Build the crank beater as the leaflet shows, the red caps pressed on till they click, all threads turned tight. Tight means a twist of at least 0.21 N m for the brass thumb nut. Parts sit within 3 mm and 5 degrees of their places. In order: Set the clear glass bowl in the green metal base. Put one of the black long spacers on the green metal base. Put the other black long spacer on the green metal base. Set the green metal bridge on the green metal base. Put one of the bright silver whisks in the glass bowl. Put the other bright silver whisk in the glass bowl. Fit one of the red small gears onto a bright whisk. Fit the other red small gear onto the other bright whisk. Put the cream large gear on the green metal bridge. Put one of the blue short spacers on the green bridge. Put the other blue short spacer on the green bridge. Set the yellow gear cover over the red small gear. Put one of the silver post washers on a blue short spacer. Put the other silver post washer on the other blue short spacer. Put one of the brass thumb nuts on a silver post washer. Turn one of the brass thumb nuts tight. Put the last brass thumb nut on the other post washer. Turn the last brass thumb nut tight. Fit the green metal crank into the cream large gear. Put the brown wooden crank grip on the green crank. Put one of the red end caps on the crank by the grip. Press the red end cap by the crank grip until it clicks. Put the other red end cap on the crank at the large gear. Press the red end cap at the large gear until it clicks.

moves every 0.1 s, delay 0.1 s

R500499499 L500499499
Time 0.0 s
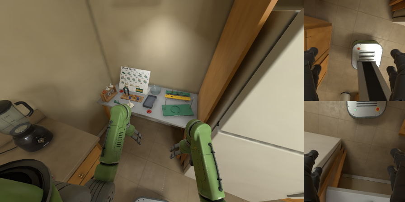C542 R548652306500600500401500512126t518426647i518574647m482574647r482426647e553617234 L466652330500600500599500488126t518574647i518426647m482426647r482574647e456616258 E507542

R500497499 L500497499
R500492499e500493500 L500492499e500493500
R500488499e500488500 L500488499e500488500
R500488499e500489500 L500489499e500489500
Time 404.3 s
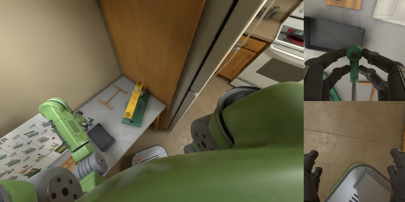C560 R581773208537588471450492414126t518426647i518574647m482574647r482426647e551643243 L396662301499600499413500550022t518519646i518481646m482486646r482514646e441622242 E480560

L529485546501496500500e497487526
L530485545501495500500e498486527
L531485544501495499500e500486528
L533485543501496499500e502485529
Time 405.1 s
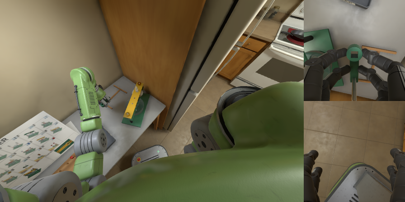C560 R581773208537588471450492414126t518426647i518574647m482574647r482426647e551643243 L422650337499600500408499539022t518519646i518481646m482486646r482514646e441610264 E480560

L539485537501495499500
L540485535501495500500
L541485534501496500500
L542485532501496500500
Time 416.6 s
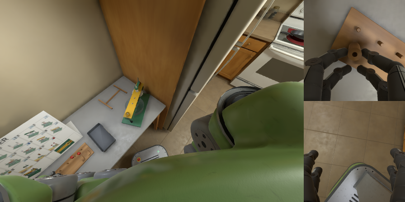C560 R581773208537588471450492414126t518426647i518574647m482574647r482426647e551643243 L359692220500600500513500599022t518519647i518481646m482488647r482512647e436621227 E480560

Lm500506500r500495500
Lr500495500
Lt500496499i500504499m500504498r500496498
Lt500491497i500511496m500511494r500490495
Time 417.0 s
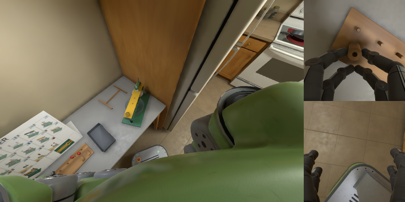C560 R581773208537588471450492414126t518426647i518574647m482574647r482426647e551643243 L359692220500600500513500599022t518519647i518481646m482494647r482508647e436621227 E480560

Lt500488496i500517494m500516491r500485492
L500499501t500489496i500517494m500516492r500484492
L500493501t500489496m500516492
L500486500
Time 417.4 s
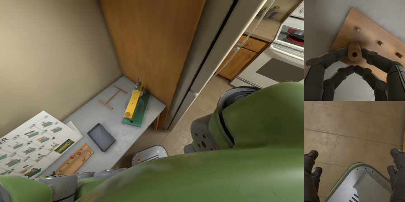C560 R581773208537588471450492414126t518426647i518574647m482574647r482426647e551643243 L359692220500600500513500599017t518517646i518483646m482495646r482506646e436621227 E480560

L500482500
L501484500
L501489501
hold
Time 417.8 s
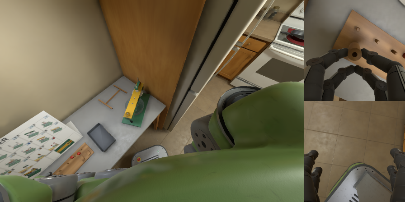C560 R581773208537588471450492414126t518426647i518574647m482574647r482426647e551643243 L359686220500600500513500599017t518517646i518483646m482495646r482506646e436619227 E480560

hold
L500500500
L501499502
L503496514
L506492529
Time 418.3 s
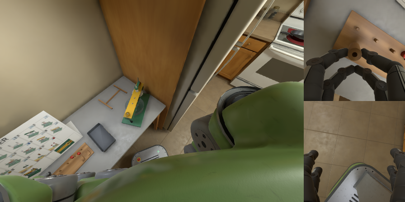C560 R581773208537588471450492414126t518426647i518574647m482574647r482426647e552643243 L359685221500600500513500599017t518517646i518483646m482495646r482506646e436619227 E480560

L510488543499501500500
L512485551
L514484554
L515484554
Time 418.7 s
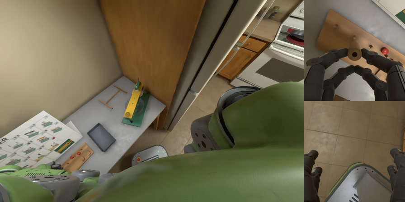C560 R581773208537588471450492414126t518426647i518574647m482574647r482426647e551643243 L363681236500600499514501599017t518516646i518483646m482495646r482506646e440618230 E480560

L517485553500501500500
L518485552
L520485552
L522485551
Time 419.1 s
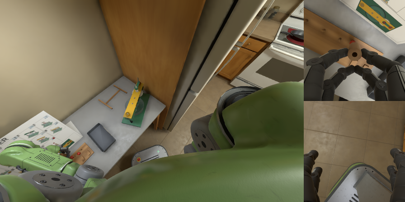C560 R581773208537588471450492414126t518426647i518574647m482574647r482426647e551643243 L369674257499600498515502599017t518516646i518483646m482495646r482506646e442617232 E480560

L523485551501501499500
L523484550
L525485549500501499500
L526485548
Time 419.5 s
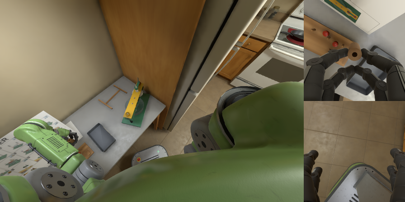C560 R581773208537588471450492414126t518426647i518574647m482574647r482426647e551643243 L378668278499600498516502599017t518516646i518483646m482495646r482506646e441615236 E480560

L528485547
L529484547
L531484547500501500500
L532485545
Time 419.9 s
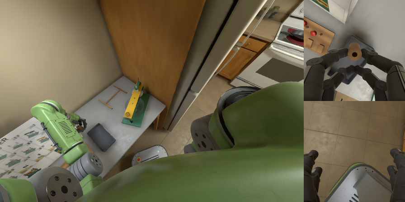C560 R581773208537588471450492414126t518426647i518574647m482574647r482426647e551643243 L390662297499600497516503599017t518516646i518483646m482495646r482506646e440613242 E480560

L533484544
L534485543
L535484542501501500500
L536485540
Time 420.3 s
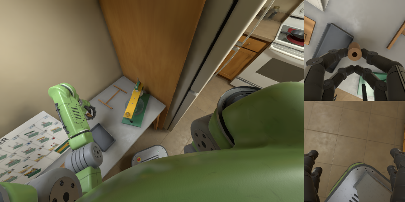C560 R581773208537588471450492414126t518426647i518574647m482574647r482426647e551643243 L403656316499600497517503598017t518516646i518483646m482495646r482506646e439610251 E480560

L537485539
L539484539500500499500
L540484537500501499500
L541484536
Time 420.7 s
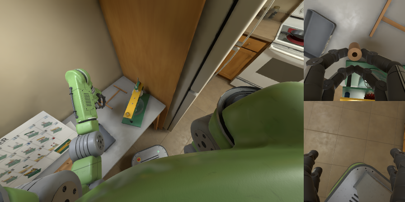C560 R581773208537588471450492414126t518426647i518574647m482574647r482426647e551643243 L418650332499600497518504598017t518516646i518483646m482495646r482506646e441606263 E480560

L542485535
L543484534500500500500
L543484532500501500500
L544484530
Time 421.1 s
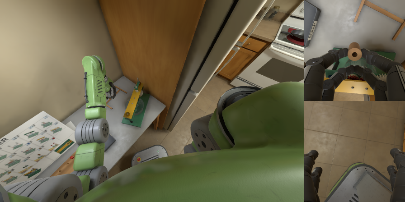C560 R581773208537588471450492414126t518426647i518574647m482574647r482426647e551643243 L436644347499600496519504598017t518516646i518483646m482495646r482506646e446600275 E480560

L545485529
L546484528
L547484526501501500500
L548484525
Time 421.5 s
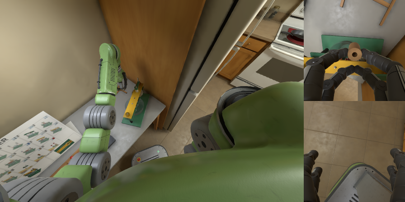C560 R581773208537588471450492414126t518426647i518574647m482574647r482426647e551643243 L454637359499600495520505598017t518516646i518483646m482495646r482506646e453594287 E480560

L549484524
L548484521500501499500
L543486517
L534488513
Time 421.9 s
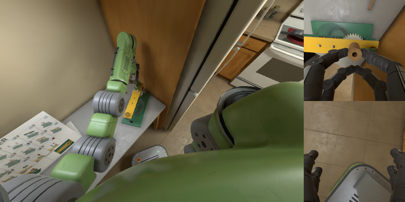C560 R580773208537588471450492414126t518426647i518574647m482574647r482426647e551643243 L474631369498600495521505598017t518516646i518483646m482495646r482506646e463585298 E480560

L520493507
hold
hold
hold
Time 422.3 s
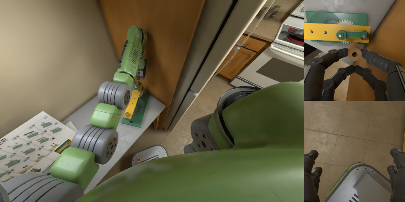C560 R580773208537588471450492414126t518426647i518574647m482574647r482426647e551643242 L484628373499600495521505598017t518516646i518483646m482495646r482506646e468580302 E480560

hold
L497502505
L495505512501500501500
L493505515
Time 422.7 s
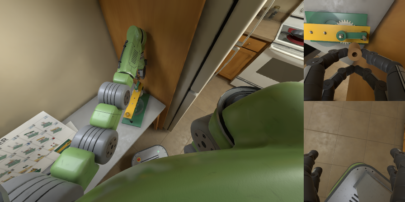C560 R580773208537588471450492414126t518426647i518574647m482574647r482426647e551643243 L483629374499600495521505598017t518516646i518483646m482495646r482506646e468580303 E480560

L493505514501500501500
L495502508
hold
L499501498
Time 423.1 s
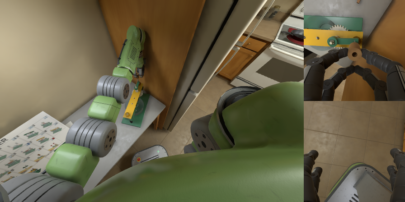C560 R580773207537588470450492414126t518426647i518574647m482574647r482426647e551643242 L481631380497600496521505598017t518516646i518483646m482495646r482506646e467576307 E480560

L499504498
L499506498
L499506499
L499504499
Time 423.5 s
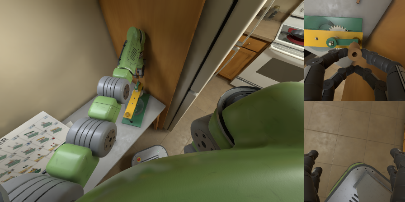C560 R580773208537588471450492414126t518426647i518574647m482574647r482426647e551643243 L481632380497600496521504598017t518516646i518483646m482495646r482506646e467578307 E480560

hold
hold
hold
hold
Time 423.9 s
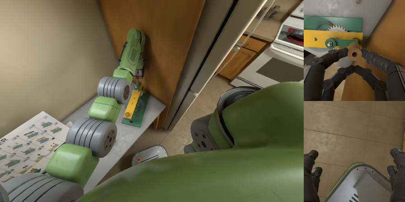C560 R580773208537588471450492414126t518426647i518574647m482574647r482426647e551643242 L481634380498600496521504598017t518516646i518483646m482495646r482506646e467578307 E480560

hold
L500499498
hold
hold
L499499498
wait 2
L499508497
L499516497
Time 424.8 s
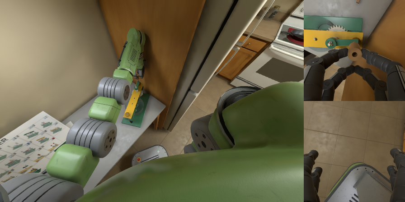C560 R580773208537588471450492414126t518426647i518574647m482574647r482426647e551643243 L481633380497600496521504598017t518516646i518483646m482495646r482506646e467578307 E480560

L499521497
L499518498500500500500
L499515497
L499509498t500492497i500512496m500512495r500488495
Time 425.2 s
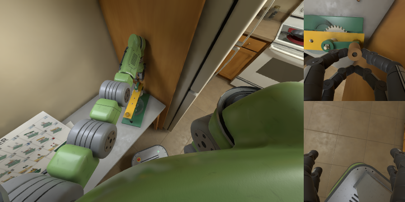C560 R580773208537588471450492414126t518426647i518574647m482574647r482426647e551643243 L481641379497600496521505598017t518516646i518483646m482495646r482506646e467583306 E480560

L499504498t500497499i500504499m500504498r500496498
Lt500501500i500499500m500499500r500501500
Lt500501500r500501500
Lt500501500i500498500m500499500r500502500
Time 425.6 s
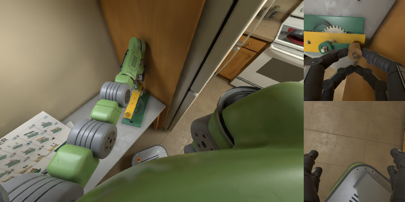C560 R580773208537588471450492414126t518426647i518574647m482574647r482426647e551643243 L481643379497600496521504598021t518518647i518482646m482494647r482508646e467584306 E480560

Lt500502500i500498500m500498500r500502500
Lt500506500i500494500m500493500r500507500
Lt500508500i500492500m500484500r500515500
Lt500505500i500494500m500485500
Lt500501500i500499500m500489500
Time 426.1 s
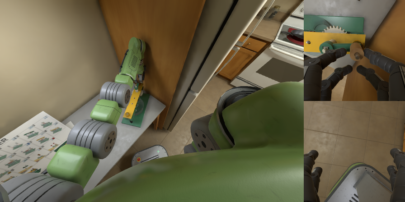C560 R580773208537588471450492414126t518426647i518574647m482574647r482426647e551643242 L481644379497600496521505598032t518524647i518477646m482487646r482515646e467584306 E480560

Lt500498500r500504500
hold
Lt500499500
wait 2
L500489498
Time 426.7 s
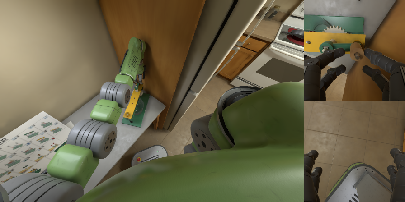C560 R580773208537588471450492414126t518426647i518574647m482574647r482426647e551643243 L481644379497600496521504598033t518524647i518475646m482476647r482524646e467584306 E480560

L499479497
L495475493
L488479486
L480485476
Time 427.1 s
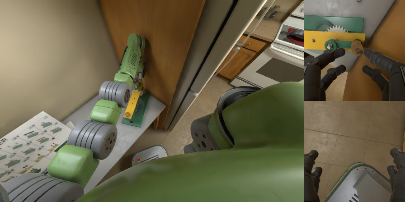C560 R580773208537588471450492414126t518426647i518574647m482574647r482426647e551643242 L480637378497600496521504598033t518524647i518475646m482476647r482524646e467583305 E480560

L473491468499498500500t500497500i500502500m500503500r500498500
L469501464499489500500t500498499m500503499r500497499
L467508464500480500500t500494498i500508498m500509498r500491498e482517468
L467514464499474500500t501500500i500500501m500500501r500501500e482513466
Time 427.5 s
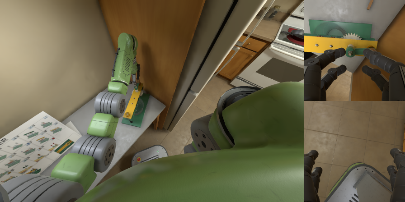C560 R580773208537588471450492414126t518426647i518574647m482574647r482426647e551643242 L471633367498600497516504599030t518522646i518477646m482478646r482523646e461590295 E480560

L466516464499471500500t500497500i500505499m500504499r500496499e482511466
L466517464499470500500t500501501i500499501m500498501r500502501e483514466
L466517464499471501500r500501501e485515466
L467517465499471500500e486516466
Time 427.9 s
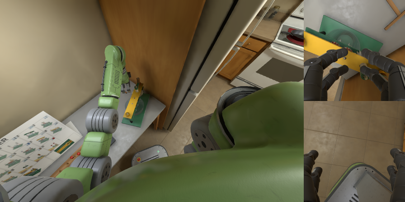C560 R580773208537588471450492414126t518426647i518574647m482574647r482426647e551643243 L457639354500600497477503597023t519520646i518481646m482481646r482519645e454596281 E480560

L466517465500470500500e487515466
L466516465500470500500e489514466
L466516464499471501500
L467517465499471501500
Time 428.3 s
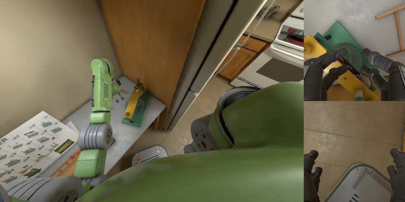C560 R581773208537588471450492414126t518426647i518574647m482574647r482426647e551643243 L444646340502600498440503580025t519521646i518479647m482480647r482521646e449603267 E480560

L467517465500471501500
L467517465500471500500
L467516465499471500500
L467517465499471500500
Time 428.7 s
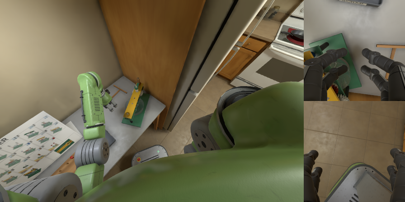C560 R581773208537588471450492414126t518426647i518574647m482574647r482426647e551643243 L430653326502600499413502549025t519521646i518479647m482479647r482521646e446610254 E480560

L468516465500471501500
L468517465500471501500
L468516466499471501500
L467516466499472501500
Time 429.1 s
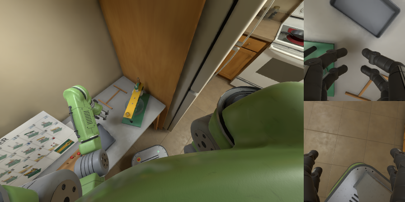C560 R581773208537588471450492414126t518426647i518574647m482574647r482426647e551643243 L417659312503600500401502510025t519521646i518479647m482479647r482521646e445617244 E480560

L467516466499471501500
L468516466500471501500
L468516467500471501500
L468516467499472501500
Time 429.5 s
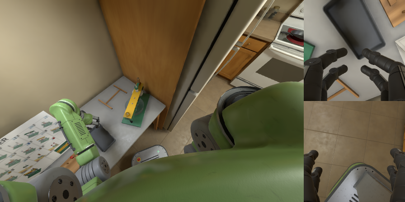C560 R581773208537588471450492414126t518426647i518574647m482574647r482426647e551643243 L403666298502600501405502469025t519521646i518479647m482479647r482521646e446623237 E480560

L467516466499472501500
L468516466499471500500e499506494
L468516466500471501500
L468515467499471501500
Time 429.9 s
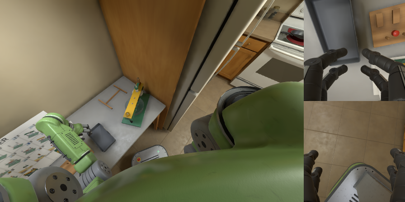C560 R581773208537588471450492414126t518426647i518574647m482574647r482426647e551643243 L390673284502600501425502434025t519521646i518479647m482479647r482521646e446627234 E480560

L467515467499472501500
L467516466499471501500
L468516466499471501500
L468516466499471501500
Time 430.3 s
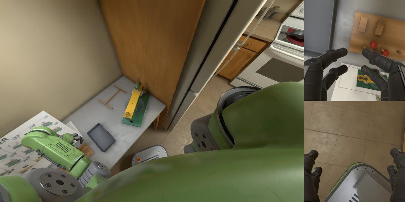C560 R581773208537588471450492414126t518426647i518574647m482574647r482426647e551643243 L377679270501600501458501409025t519521646i518479647m482479647r482521646e443630233 E480560

L468515467499472501500
L471514470499475501500
L476511475499479501500
L486506485500487501500
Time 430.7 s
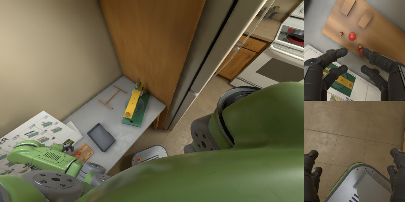C560 R581773208537588471450492414126t518426647i518574647m482574647r482426647e551643243 L364686257500600501496501400025t519521646i518479647m482479647r482521646e436632233 E480560

hold
hold
hold
hold
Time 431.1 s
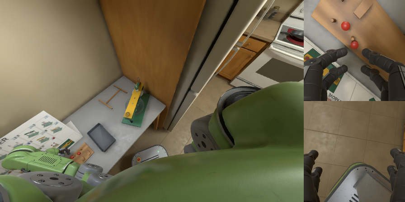C560 R581773208537588471450492414126t518426647i518574647m482574647r482426647e552643243 L360687253500600501508501400025t519521646i518479647m482479647r482521646e435632233 E480560

hold
L501500501
L502500502
hold
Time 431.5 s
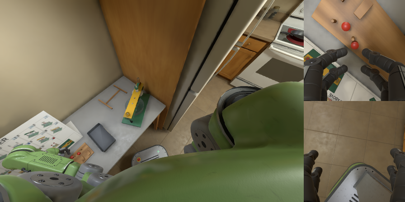C560 R581773208537588471450492414126t518426647i518574647m482574647r482426647e552643243 L360687253499600501507501400025t519521646i518479647m482479647r482521646e435633233 E480560

hold
hold
L503501499498500511500
L505503499497500520500
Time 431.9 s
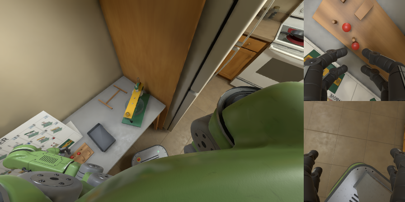C560 R581773208537588471450492414126t518426647i518574647m482574647r482426647e551643243 L360687253498600500507501400025t519521646i518479647m482479647r482521646e435633233 E480560

L506508500498500519500
L504512500499500512500
L502516500
L500516500t500498500i500503500m500503500r500498500
